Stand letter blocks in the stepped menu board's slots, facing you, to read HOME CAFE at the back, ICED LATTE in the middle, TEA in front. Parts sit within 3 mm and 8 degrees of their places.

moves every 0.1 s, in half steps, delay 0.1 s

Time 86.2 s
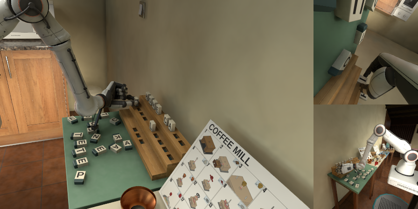C527 R484631516590519539461499592012t521543676i522590678m510564589r485560580l469559573e409519436

hold
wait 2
Rt500504499i500496499
R498500498t501500500i500499500
Rt500499500i500501500
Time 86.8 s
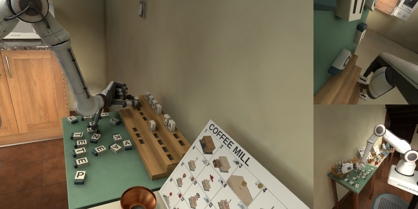C527 R484630515590519539461499592013t521543676i522590678m510564589r485560580l469559573e409518436

R500498496t500498500i500502500
R500496494t499498500i500502500
R496496490t500497500i500503500
R484494487t500491500i500508500m500498504r500499502l501498503
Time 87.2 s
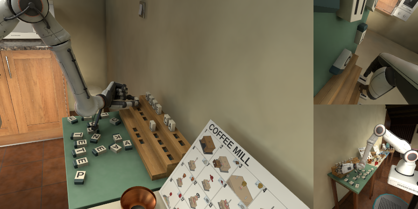C527 R484631515590519539461499592016t521541677i522593678m510564589r485560580l469559573e409519436

R477490483t500487500i500513500m500499508r500497509l501497505
R475484471496500508500i500510500m499499508l501497508
R480482457491500520500m499500509r500499505l501499506
R490482438487500534500m499500508r500500503l501499505
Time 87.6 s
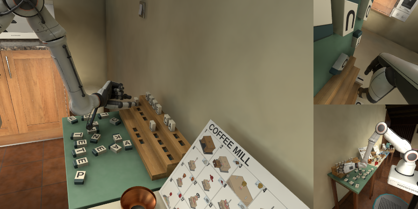C527 R480629510589524539461499592034t521528677i522605678m509562597r486557588l469556579e407514434

R499486420484500545500m500499506r500500503
R507490412482500547500m500500503l500500503
R513496414482500543500m500500502r500500503l500500502
R517500417482500541500
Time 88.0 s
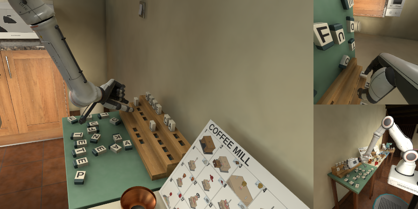C527 R479628494577553535460497592035t521527677i522606678m509562604r486557591l469555583e401502420

R519502417482500539500i499500500r500500502
R519504417482502539500
R521506415482502539500
R523508415482502541500
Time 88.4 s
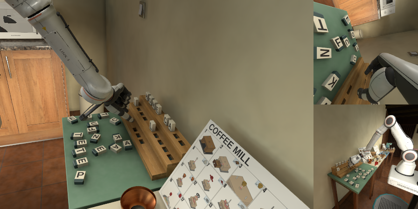C527 R481631476558576528461496592035t521527677i521606678m509562605r486557594l469555584e401498410

R525510417482502541500
R525512423480502543500
R523514431480502545500
R522516443480500545500
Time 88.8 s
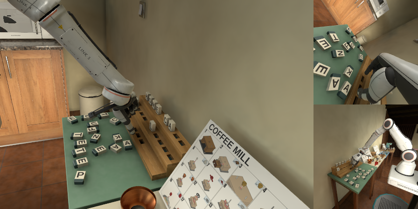C527 R484634459532593518462495593035t521527677i521606678m509562605r486557594l469555584e407501404

R518514459480500541500
R511512474483502533500
R506508488487502524500
R502506496493500514500
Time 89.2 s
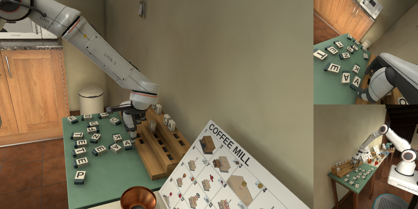C527 R486637450504600506464496593035t521527677i521606678m509562605r486557594l469555584e418512403

R500502498
hold
hold
hold
hold
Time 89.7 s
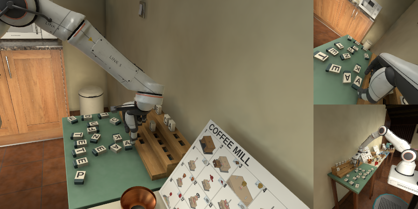C527 R486638450500600504464496593035t521527677i521606678m509562605r486557594l469555584e420515404

hold
R498500500
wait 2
R500498500
hold
R498500500
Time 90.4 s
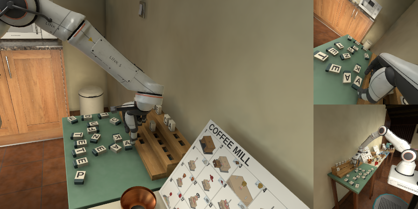C527 R486638450500600504464496593035t521527677i521606678m509562605r486557594l469555584e420515404

R490514498498500502500
R486530495
R488536496
R494532496
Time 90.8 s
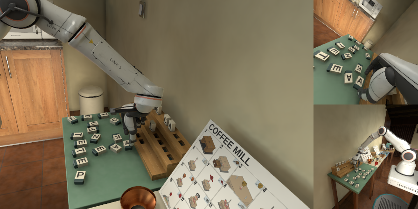C527 R485642450499600503464497593035t521527677i521606678m509562605r486557594l469555584e421517404

R498524498
R500518500
R500508500
hold
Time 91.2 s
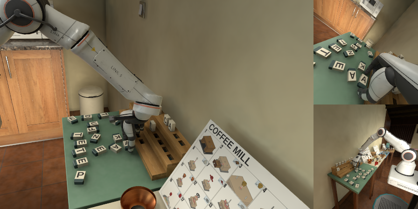C527 R484648449499600503464497593035t521527677i521606678m509562605r486557594l469555584e423520404

hold
Rt500505500i500495500
R498500498
Rt500505500
Rt500505500i500495500
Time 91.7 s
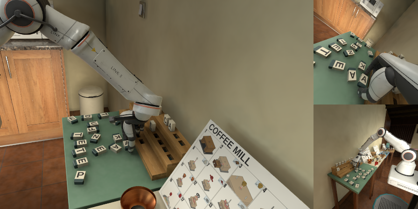C527 R485648449499600503464497593031t521530677i521603678m509562605r486557594l469555584e423520404

hold
Rt500505500i500495500
Rt500503499i500498499
Rt501507499i501494499m500500497r500500497l501501498
Rt501510498i501490498m500499495r500500496l501501496
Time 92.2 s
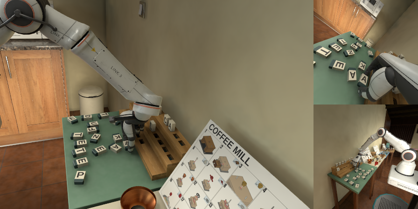C527 R485648449499600503464497593028t521532677i522600678m509562605r486557594l469555584e423520404

Ri501491498r500500496
R498494500502502500500t501511498i501491498m500500495r500500496l501501496
R496480496502504500500m500500495r500500496l501501497
R497466486500512498500r500501496l501501497
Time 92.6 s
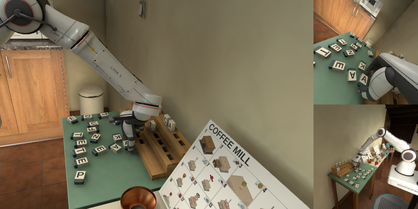C527 R484647449499600503465497594026t521533677i522599678m509561599r486557588l470557579e423519404

R495460472500528500500m500500496r500501496l500501497
R490466456502544500500m500500496r500501496l500501497
R487476433502558500500
R483488421500566500500m500501496r500501496l500501497
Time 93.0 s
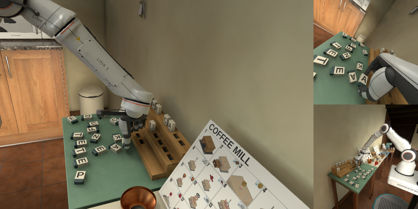C527 R483640442501600504489496599026t521533676i522599678m509561594r486558583l470558576e417510400

R483502415500568500500
R483512423500564500500
R486518439500558500500m500502498r499502499l500500499
R490520460498552500500
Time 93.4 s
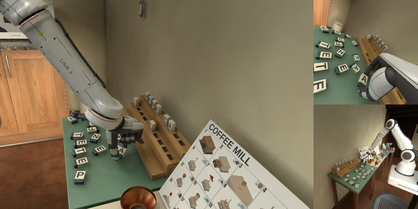C527 R480641425502600505538495592027t521533676i522599678m509563590r486559580l469559573e406499391

R493518478496540500500
R496516490496526498500
R500514498
R500514502
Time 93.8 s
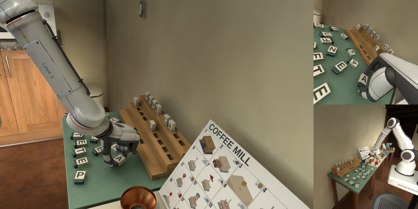C527 R479645421503600503562496579027t521533676i522599678m509564589r485560580l469559573e403497390

R500512502
R498506500500500500500
hold
R498498500
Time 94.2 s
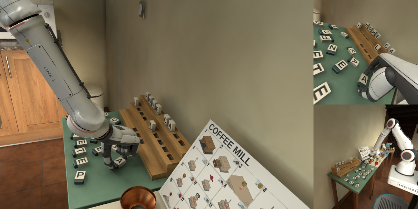C527 R479648421503600503562496579027t521533676i522599678m509564589r485560580l469559573e405498390

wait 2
R498500500t501506499i500495499
Rt500501500i500499500
Rt500499500i500501500
R500496500t500498500i500501500
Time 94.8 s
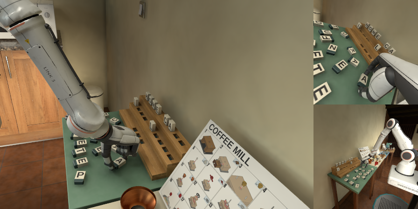C527 R479648421503600503561496579028t521532677i522600678m509564589r485560580l469559573e405498390

R500494500t500498500i500502500
R498488500t500497500i500502500
R498480498t500497500i500503500
R498472498t500497500m500498506r500499502l501498503
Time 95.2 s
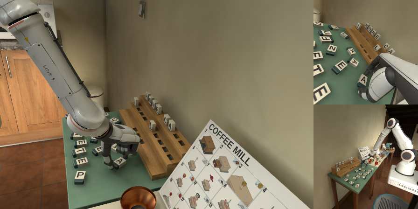C527 R479646421503600503561496579032t521530677i522603678m509564589r485560580l469559573e404498391

R498466500i500502500m500497510r500497509l501496505
R498460500m500498511l501498508
R498454500m500500509r500499505l501499505
R498452500m500500506r500500503l501500503
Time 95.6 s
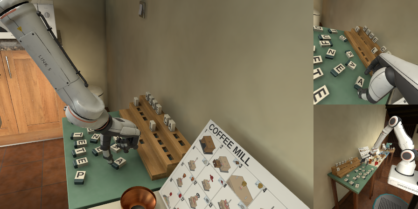C527 R479639421504600503561496579034t521528677i522605678m509561600r486557588l469556579e399494391

R498474500m500500504r500500503l500500502
R500500500l500500503
R500510500r500500503
Rm500500501r500500503l501500502
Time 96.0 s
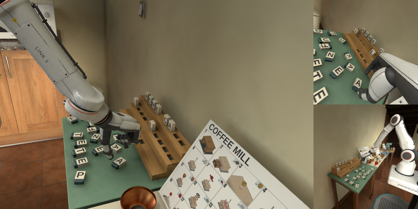C527 R479635421503600503561496579034t521527677i522605678m509561605r486557591l469556583e396492391

Rl501500502
R498498498
R498496500t500503500i500498500
R500488502500494502500t500505500i500492500
R502478502500484504500t500505500i500491500
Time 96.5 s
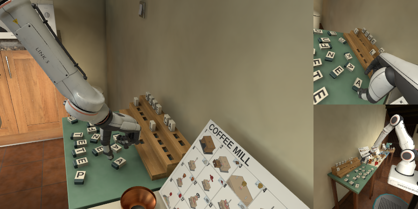C527 R479635421503600503561496579033t521529677i522604678m509561605r486557594l470556585e396492391

R506476504500468508500t500505500i500496500
R508482506499454514500t500504500i499496500
R510490508497442518500t500504500
R510496510497434522500t500501500i500498500
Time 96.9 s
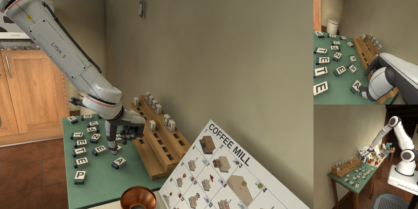C527 R480630422495600502537500593023t522535677i522597678m509561605r486557594l470556585e399494390

R512504512497432522500t500505499i501494499m500501498r500500498l500500498
R511510514497430522500t500501500i500498500m500501500r500500499l501500500
R509514516495430522500t500504499i500496499m500500499r500500499l500500499
R507520516495430524500t500499500i499502500m500500502r500500501l500500501
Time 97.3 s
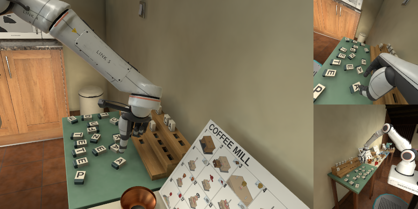C527 R482631425482598493486505599019t522538676i522594678m509562604r486557593l470556584e416508393

R507522516497432524500
R505524514497434522500
R502522510495440518500
R500520508495450516500
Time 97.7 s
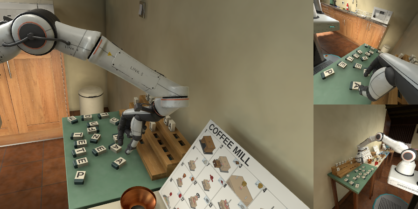C527 R484635427474594479440501580020t522537676i522595678m509562606r486557594l469556585e430531402

R498514504498466512500
R498510502498478508500
R496504500498488504500
hold
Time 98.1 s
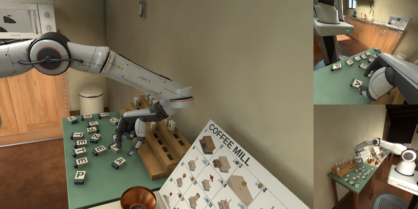C527 R484638427473592471423497563020t522537676i522595678m509562606r486557594l469556585e434547409

hold
hold
R496516496502500500500
R492534490502498500500
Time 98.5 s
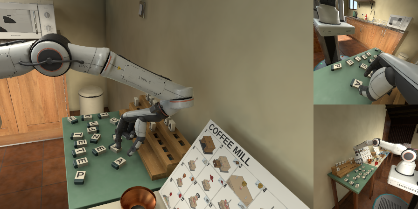C527 R484638427473592471422497563020t522537676i522595678m509562606r486557594l469556585e434548409

R492538492
R496532496
R500524500
R498516498
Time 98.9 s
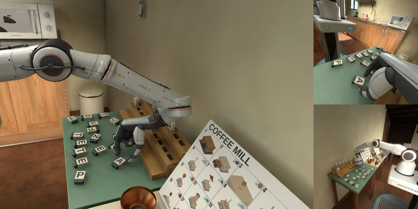C527 R483646426473592471422496562020t522537676i522595678m509562606r486557594l469556585e435551409

R498508498
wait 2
Rt500501500i500499500
Rt500503500i500496500
R498498500
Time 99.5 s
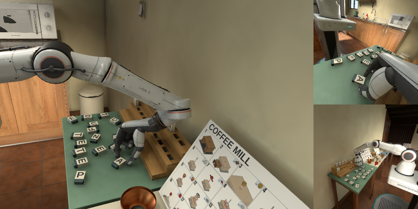C527 R483648426473592471422497562019t522538676i522595678m509562606r486557594l469556585e436553409

Rt499503500i500496500
Rt499503500i500496500
Ri500496500
Rt500503500i500499500
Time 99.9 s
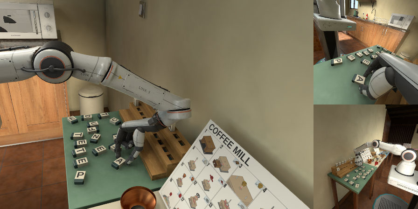C527 R483648426473592471422497562014t522541676i522591678m509562606r486557594l469556585e436552409

Rt500501500i500498499m500500499
Rt500505499i500494498m500500496r500500497l501500497
Rt501508498i501491497m500499495r500500496l501501496
R498496500m500500495r500500496
R500482500502502498500t500509498i501492498m500500495r500500496l501501496
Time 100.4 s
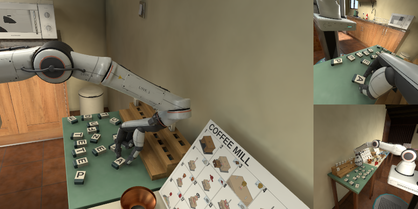C527 R483648426473592471422497562012t522542676i522589677m509562603r486557591l470556582e436552409

R502466502506502492500m500500495r500500496
R508456506515506483500m500500496r500501496l501501497
R512450510523510473500t501509498m500500496r500501496l500501497
R518448513529514465500m500500496r500501496l500501497
